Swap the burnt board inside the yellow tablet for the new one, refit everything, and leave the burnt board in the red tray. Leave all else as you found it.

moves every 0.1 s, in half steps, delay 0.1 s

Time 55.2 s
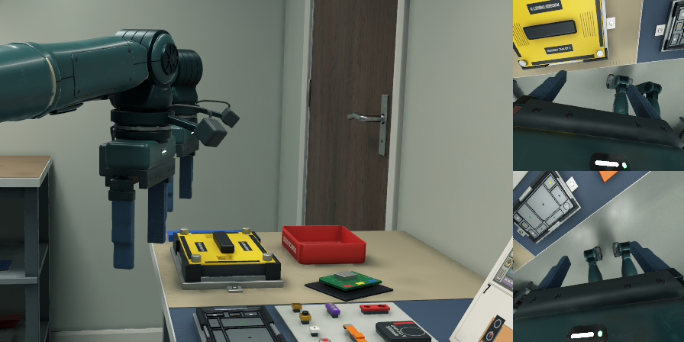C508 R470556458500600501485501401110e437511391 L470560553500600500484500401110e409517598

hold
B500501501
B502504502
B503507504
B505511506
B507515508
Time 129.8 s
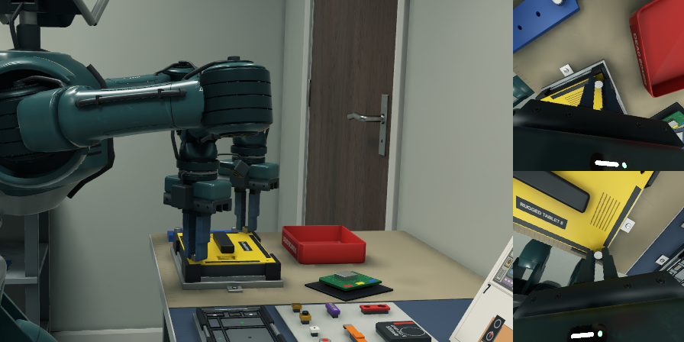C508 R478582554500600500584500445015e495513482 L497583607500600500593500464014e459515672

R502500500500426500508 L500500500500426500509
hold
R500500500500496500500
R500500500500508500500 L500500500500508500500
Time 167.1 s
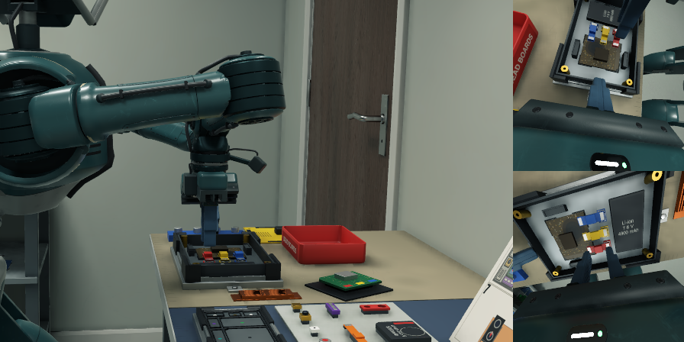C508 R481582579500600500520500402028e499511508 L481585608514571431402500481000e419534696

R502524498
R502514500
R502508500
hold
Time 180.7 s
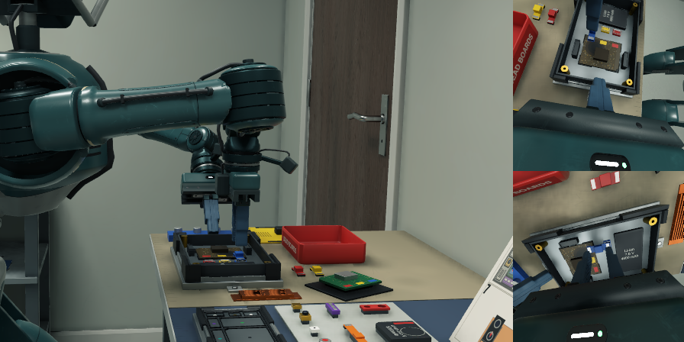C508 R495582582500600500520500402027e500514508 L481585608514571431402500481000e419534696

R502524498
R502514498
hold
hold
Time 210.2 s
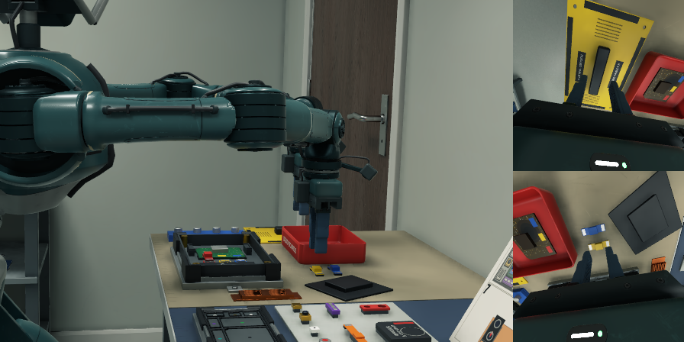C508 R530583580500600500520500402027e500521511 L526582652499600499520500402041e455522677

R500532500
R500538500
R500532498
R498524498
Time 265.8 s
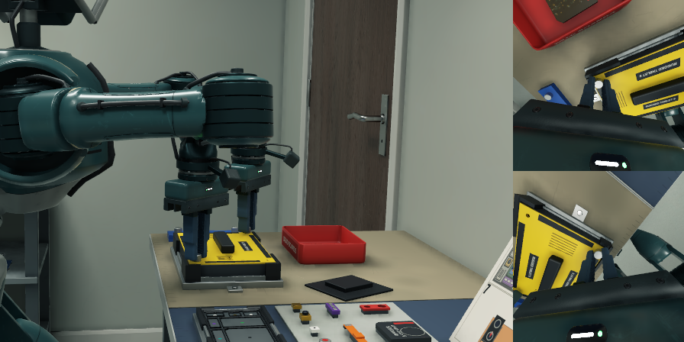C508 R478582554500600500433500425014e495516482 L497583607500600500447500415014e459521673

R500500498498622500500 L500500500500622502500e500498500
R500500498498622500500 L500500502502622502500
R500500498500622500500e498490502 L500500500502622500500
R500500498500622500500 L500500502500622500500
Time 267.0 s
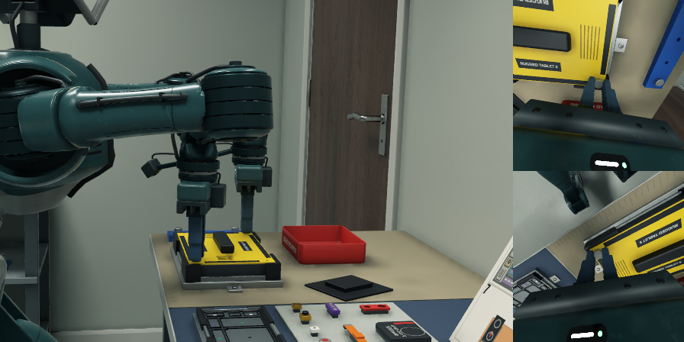C508 R478582554500600500521500598014e495514482 L497583607500600500504500600014e459521673

R500500500500614500510 L500500500502614502510
R500500500500574500509 L500500500502574500509
hold
L500500502500504500500
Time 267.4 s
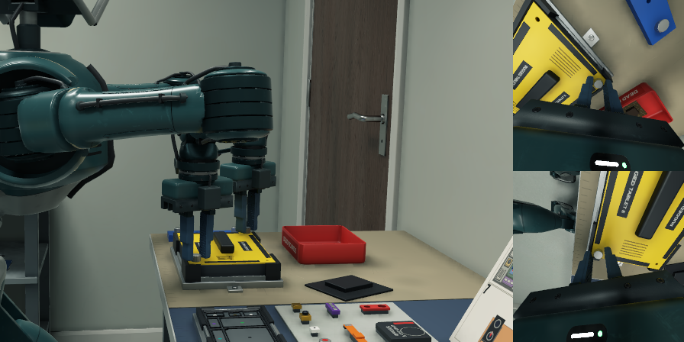C508 R478582554500600500581500558023e495515482 L497583607500600500571500571023e459521673

R500500500500492500500e500492504 L500500502500492500500
R500500500500452500500 L500500500500452500500
R500500500500408500500 L500502500500406500500
R500500500500384500500 L500502500500382500500
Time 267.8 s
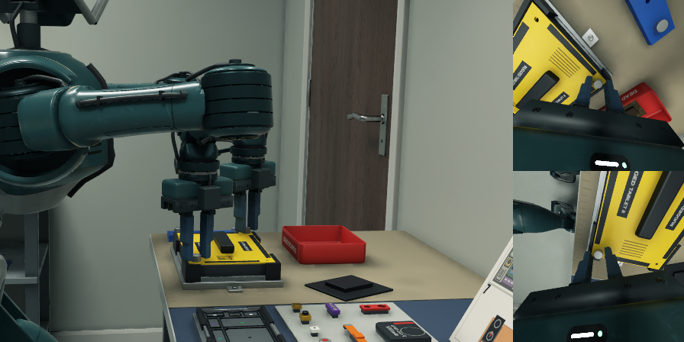C508 R478582554500600500574500567023e495514482 L497583608500600500563500578023e459521673

R500500500500378500500 L500500500500378498500e500496500
R500500500500378500500 L500500500500380498500
R500500500500378500500 L500500498500380498500
R500500500500378500500e500498502 L500500500500378498500e498498498
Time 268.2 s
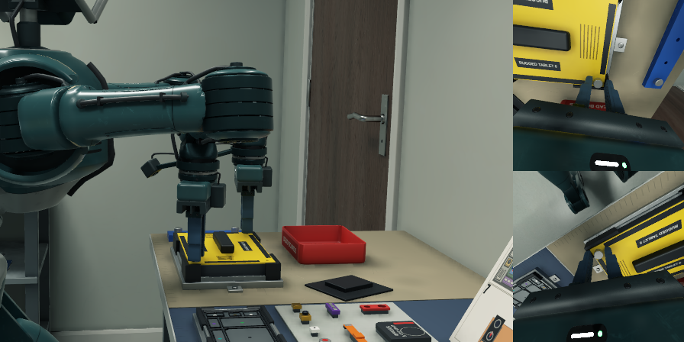C508 R478582554500600500499500600023e495515482 L497583607500600500482500598023e459521673

R500500500500378500500 L500500500500378498500
R500500500500378500500 L500500500498378498500
R500500500500378502500 L500500500498378500500e498496502
R500500500500378502500e500500500 L500500500500378500500
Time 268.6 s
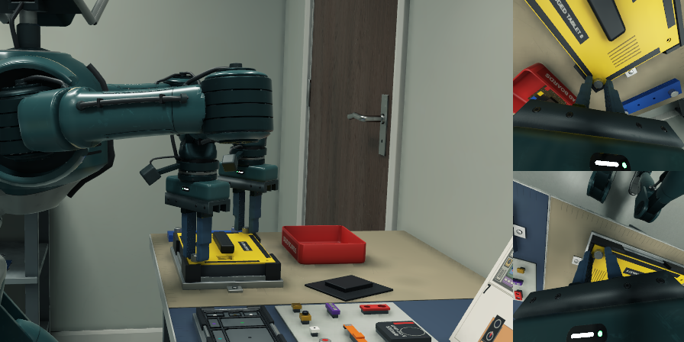C508 R478582554500600500422500563023e495515482 L497583607501600500413500549023e459522673

R500498500500380500500 L500498500500378500500
R500498500500380500500 L500498500500378498500
R500502500500378500500 L500502500500378498500
R500500500500378502500e500500500 L500500500500380498500
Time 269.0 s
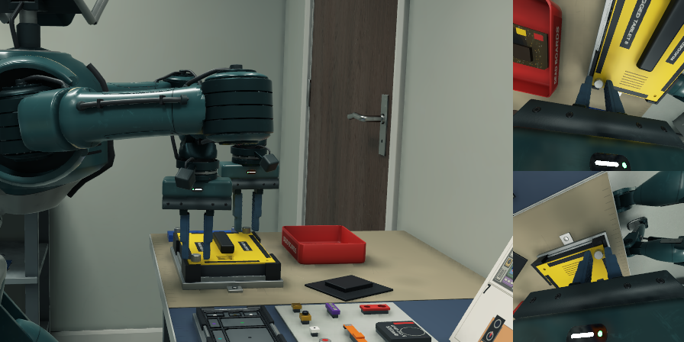C508 R478582554500600500402500481023e495516482 L497583608500600500406500465023e459521673

R500500500500378502500 L500500500500378498500
R500500500500378500500 L500500500500378500500e500496500
R500500500502378500500 L500500500498378500500
R500500500500378502500e500498500 L500498500498378498500
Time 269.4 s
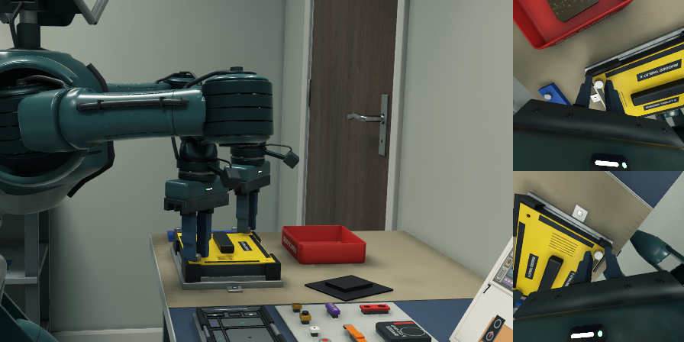C508 R478582554500600500452500412023e495516482 L497583607500600500467500406023e459521672

R500500500500378502500 L500500500500378498500
R500500500500378500500 L500500500500380498500e500496500
R500500500500378500500 L500500500500378500500
R500500500500378500500 L500500500500378498500
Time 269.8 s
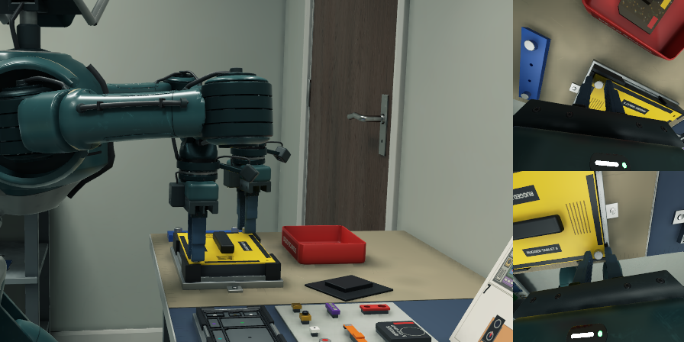C508 R478582554500600500537500407023e495517482 L497583607500600500551500414023e459521672

R500500500500380500500e500500500 L500502500500378498500e500496500
R500500500500378500500 L500500500498378498500
R500500500500386500485 L500500500498386498485
R500502500500428502500 L500502500500428500500
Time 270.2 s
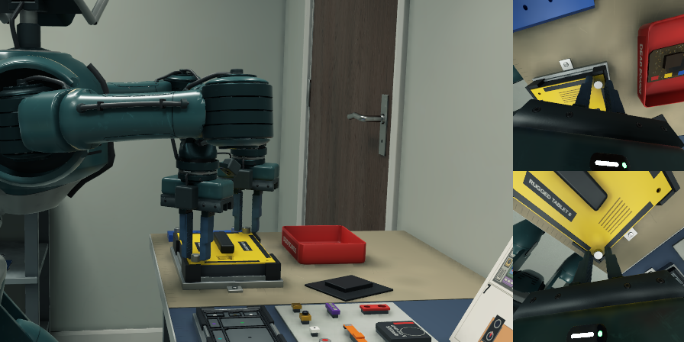C508 R478582554500600500595500469023e495517482 L497583607500600500599500485023e459520673

R500500500500472500500 L500500498500472500500
R500500500
hold
hold
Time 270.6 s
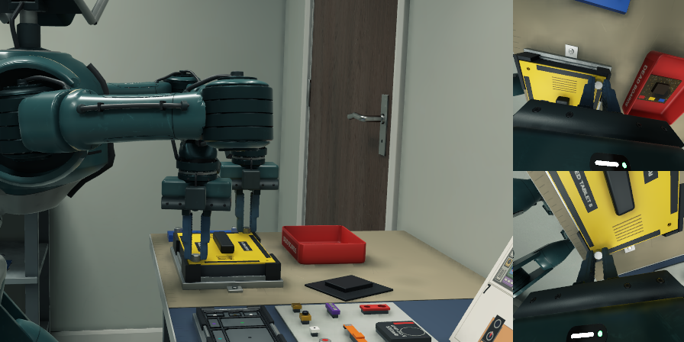C508 R478582554500600500600500501015e495518482 L497583608500600500598500517014e459521673

R500500500500548500500 L500500498500550500500e500496500
R500500500500598500500e500496502 L500500498500598500500
R500500500500620500500 L500500498500620502500
R500500500500620500500e500496502 L500500498500622502500
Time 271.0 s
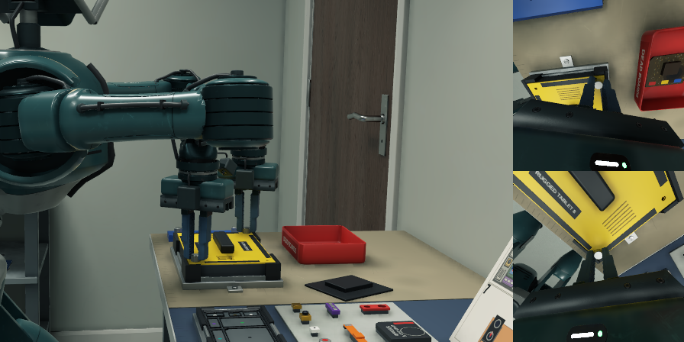C508 R478582554500600500591500458015e495517482 L497583608500600500597500474014e459520673

R500500500500622500500 L500500498500624502500
R500500500500622500500 L498500500500622502500
R500500500498622500500e500494502 L498500500500622502500e500498502
R500500500498622500500 L498500500502622502500
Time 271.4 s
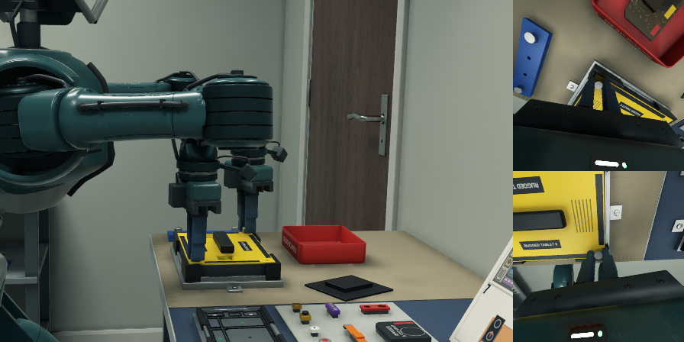C508 R478582554500600500526500403015e495517482 L497583607501600500542499409014e458521673

R500500500498622498500 L498500500502622502500
R500500500500622498500 L500500500502622502500
R500500500500620498500e500496500 L500500502502622502500e502496496
R500500500500622500500 L500500502502622502500
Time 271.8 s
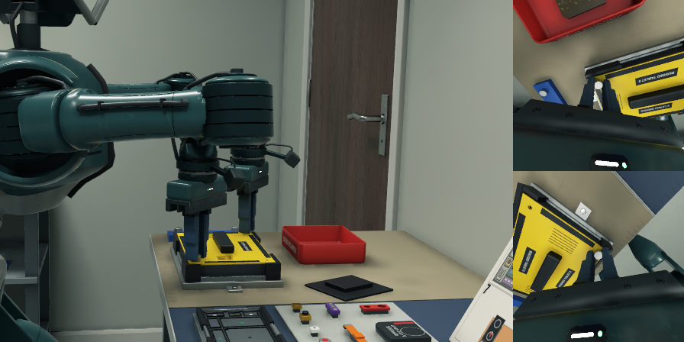C508 R478582554500600500442500418015e495517482 L497583607500600499456500410014e458521673

R500500500500622500500 L500500502502622502500
R500500500500622500500e498492500 L500500502502620502500
R500500500500622498500 L500500502502620500500e500498500
R500500500500622498500 L500500502500622500500
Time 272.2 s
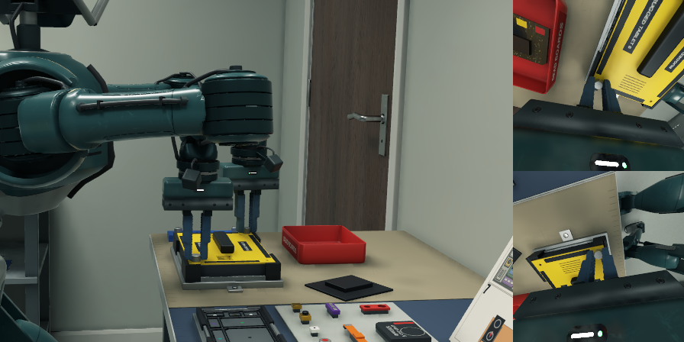C508 R478582554500600500400500492015e495516482 L497583607500600500403500475014e459522672

R500500500500620500500 L502500504500622500500
R500500500500622500500 L502500502502622500500e500496500
R500500500498622500500 L502500502502622500500
R500500500498622500500 L502500502502622502500
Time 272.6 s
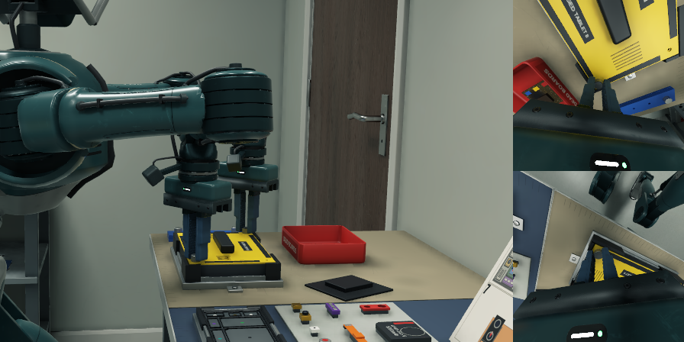C508 R478582554500600500430500571015e495515482 L497583607500600500419500559014e458521673

R500500500498622500500 L502500502502622502500
R500500500500622498500e500494500 L502500502500620500500e500498500
R500500498500622498500 L502500500500620500500
R500500498500622500500 L502500500500622500500
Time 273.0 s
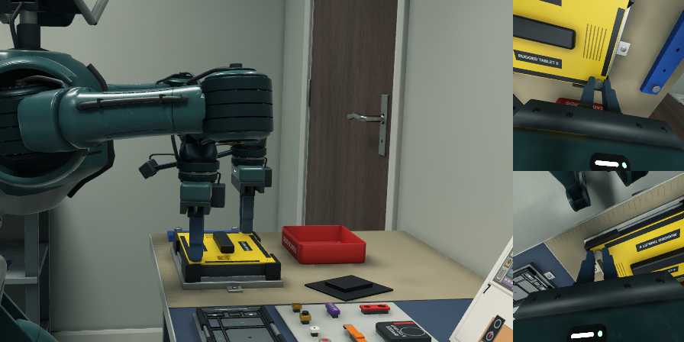C508 R478582554500600500510500599015e495515482 L497583607500600500493500600014e458522673

R500500500500622500500e500496502 L502500500500622500500
R500500500500612500510 L502500500500614500510
R500500500500572500508 L502500500500574500508
R500500500500530500500 L500500500
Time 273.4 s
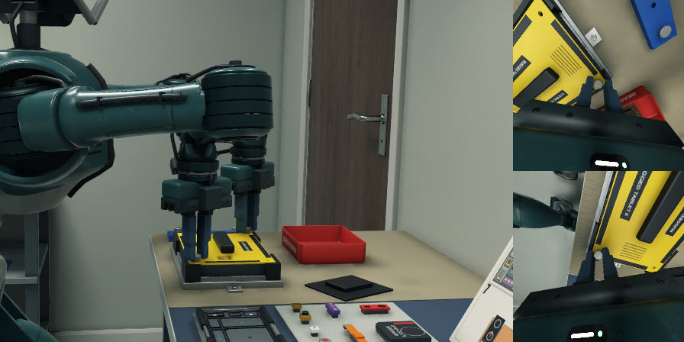C508 R478582554500600500579500561020e495514482 L497583607500600500569500573024e458522673

R500500500
R500500500500492500500 L500500500500492500500
R500500500500450500500 L500500500500452500500e502492496
R500500500500406500500 L500500500500408500500
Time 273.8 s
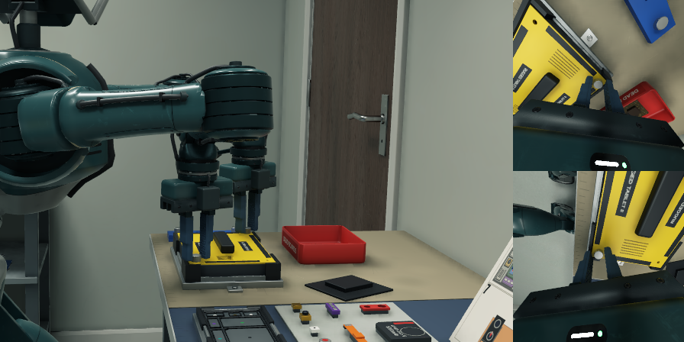C508 R478582554500600500580500560023e495515482 L497583608500600500568500573022e458522673

R500500500500382500500e500500502 L500500500500384500500
R500500500500378502500 L500500500500378498500
R500500500500378500500 L500500500500378498500
R500500500500380500500 L500500500500378500500e500498500
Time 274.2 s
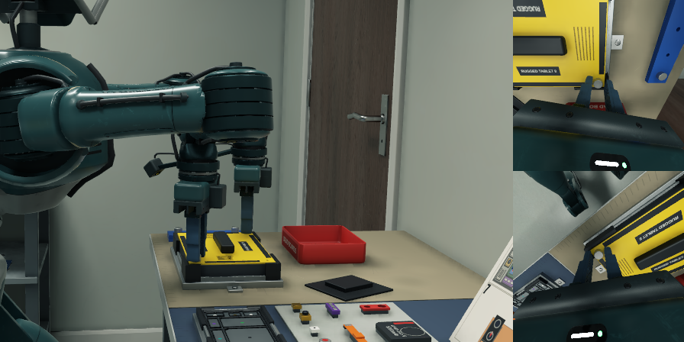C508 R478582554500600500509500600023e495515482 L497583607500600500493500600022e459522673

R500500500500380500500 L500500500500378500500
R500500500500378500500e500498502 L500500498500378498500
R500500500500378500500 L500500500500380498500
R500500500500378500500 L500500500500380498500e500496500
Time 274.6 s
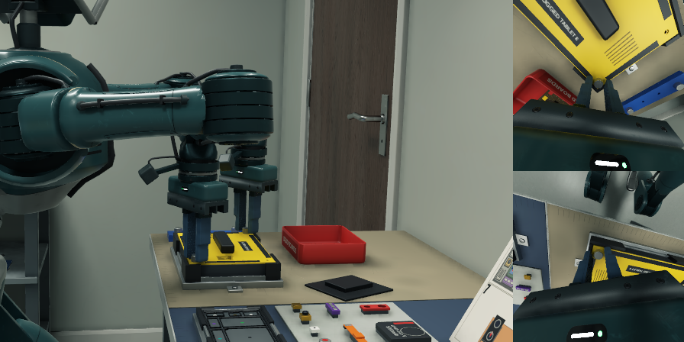C508 R478582554500600500430500571023e495516482 L497583607500600500419500558022e459522673

R500500500500378500500 L500500500500378500500
R500500500500378500500 L500500500500378500500e500496500
R500500500500378502500 L500500500500378498500
R500500500500378502500e500500500 L500500500500378498500
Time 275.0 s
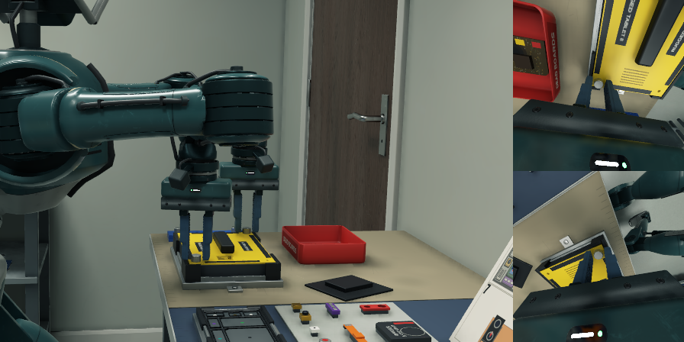C508 R478582554500600500400500491023e495516482 L497583607500600500403500475022e459521672

R500500500500380500500 L500500500498378498500
R500500500500378500500 L500500500498378498500e498498502
R500500500500378502500 L500500500500378498500
R500500500500378502500e500498500 L500498500500378500500e500494498
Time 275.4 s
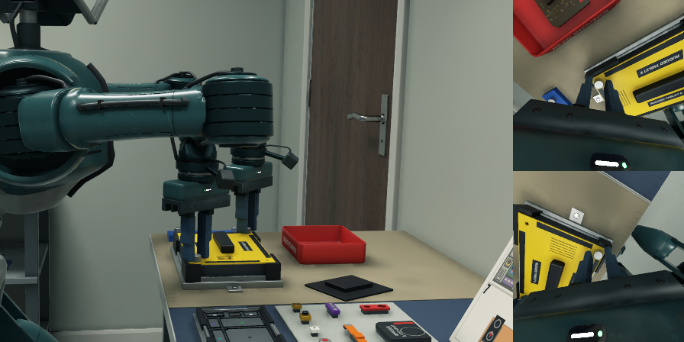C508 R478582554500600500443500418023e495516482 L497583608500600500457500410022e458521673

R500500500500378500500 L500498500500378500500
R500500500500378500500 L500500500500378498500
R500500500500380500500 L500502500500380498500e500498500
R500500500500380502500 L500500500498380498500
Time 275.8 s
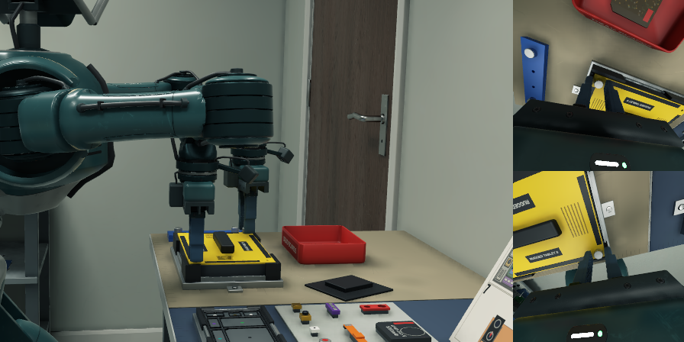C508 R478582554500600500526500404023e495517482 L497583607500600500542500409022e459521672

R500500500500378502500 L500500500498378498500
R500500500500378500500e500498500 L500502500500378498500e500498500
R500500500500378500500 L500500500500378500500
R500500500500386500477 L500498500500386500477
